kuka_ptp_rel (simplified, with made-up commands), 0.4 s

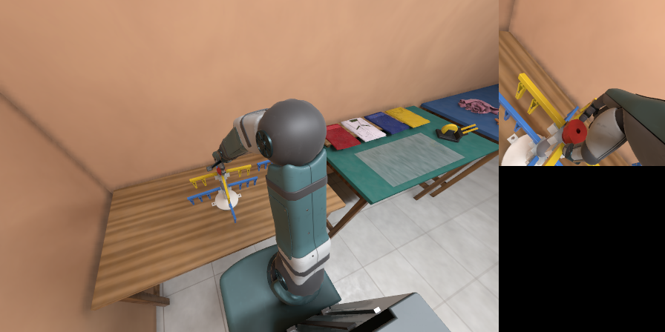R joints -9 15 123 5 0, 555 92 285, 0 0 -100, 99 15 0, 29, tips 17 17 124, 15 78 125, 6 44 75. Torso joints 650. Base. Head -20 48. Camera 13 145 881, 63 -23 -74, -34 -94 0

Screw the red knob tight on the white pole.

PTP_REL {A1 0.19, A2 -0.19, A3 0.18, A4 -0.01, A5 0.01}
GRIP(30.2)
SET_thumb({thumb_x -1.0, thumb_y -1.9, thumb_z 0.1})
